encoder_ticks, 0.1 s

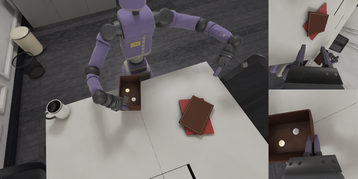R joints 48 43 -19 84 -97 91 -53, 441 -190 100, 19 61 -77, 95 -32 -2, 5. L joints 54 70 -31 75 -69 75 33, 441 326 158, 46 -57 -68, 43 -52 73, 42. Torso joints 263. Camera 744 -194 826, -48 9 -87, 31 95 -7
2597,2535,1832,3009,949,3081,1443,5,2662,2845,1698,2896,1260,2896,2426,42,263

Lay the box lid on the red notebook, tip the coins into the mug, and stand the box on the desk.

2535,2624,1907,3128,967,3081,1617,0,2662,2845,1698,2895,1259,2895,2426,42,264
